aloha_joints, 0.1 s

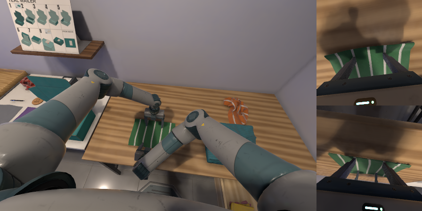R joints 56 -13 -138 92 -162 91 -40, 417 103 819, 69 -1 -73, 1 100 0, 104. L joints 73 14 -125 72 88 -51 62, 580 105 815, -8 1 -100, -1 -100 -1, 105. Torso joints 931. Base. Head 8 52. Camera 130 12 1649, 61 9 -79, 14 -99 0
[1.266, 0.241, -2.182, 1.256, 1.540, -0.884, 1.089, 0.82, 0.984, -0.224, -2.401, 1.610, -2.823, 1.596, -0.696, 0.81, 0.931, 0.000, 0.000, 0.000, 0.141, 0.908]

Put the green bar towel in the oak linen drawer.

[1.263, 0.240, -2.181, 1.250, 1.540, -0.884, 1.086, 0.82, 0.984, -0.222, -2.402, 1.607, -2.824, 1.588, -0.696, 0.81, 0.931, 0.000, 0.000, 0.001, 0.141, 0.908]
